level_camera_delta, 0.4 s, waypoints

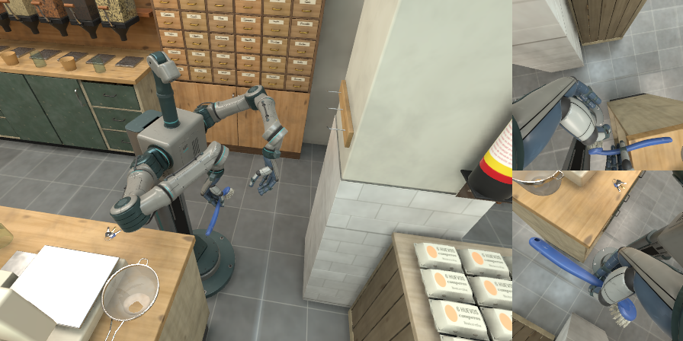R -130 852 709, 49 83 -27, -85 53 10, 3, tips 15 38 122, 21 59 122, 4 54 123, -13 54 119, -28 67 107. L 18 778 732, -69 61 -39, -65 -76 -5, 44, tips 15 -18 122, 21 -77 123, 4 -77 123, -12 -78 120, -27 -80 107. Camera 1897, 1 68 73, 100 -2 0

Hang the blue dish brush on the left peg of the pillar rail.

R537491533486468495497t501509497i500494499m500497499r500500500l500500500 L500500500500500500501t500500500i500499500m500500500r500500500l500500500
